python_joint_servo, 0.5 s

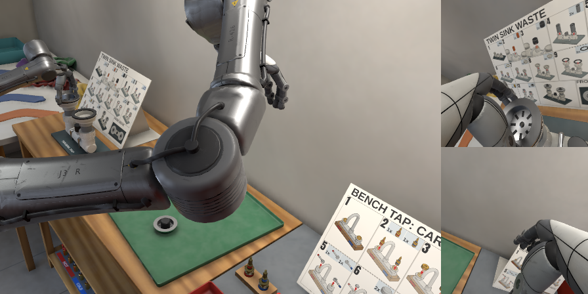R joints 89 54 -48 89 -111 94 -131, 667 -140 489, 0 0 -100, 100 0 0, 104, tips 9 -10 133, 25 112 135, 7 113 135, -11 113 131. L joints -16 57 26 109 33 -81 49, 405 746 187, 2 2 -100, -60 -80 -2, 83, tips 10 0 134, 26 -100 136, 7 -100 135, -11 -47 61. Torso joints 846. Base. Camera 239 -785 843, 42 75 -51, 88 -46 5
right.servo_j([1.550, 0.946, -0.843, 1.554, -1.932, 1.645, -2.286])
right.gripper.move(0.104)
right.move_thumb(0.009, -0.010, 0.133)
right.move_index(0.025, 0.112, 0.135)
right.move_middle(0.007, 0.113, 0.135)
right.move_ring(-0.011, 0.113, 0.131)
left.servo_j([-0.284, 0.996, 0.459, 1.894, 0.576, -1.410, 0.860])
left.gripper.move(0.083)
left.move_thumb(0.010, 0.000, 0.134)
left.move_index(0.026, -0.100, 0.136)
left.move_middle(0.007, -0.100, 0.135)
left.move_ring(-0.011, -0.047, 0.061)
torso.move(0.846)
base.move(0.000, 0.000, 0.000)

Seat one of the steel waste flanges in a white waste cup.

left.gripper.move(0.092)
left.move_thumb(0.010, 0.005, 0.134)
left.move_index(0.026, -0.105, 0.136)
left.move_middle(0.007, -0.106, 0.135)
left.move_ring(-0.011, -0.046, 0.063)
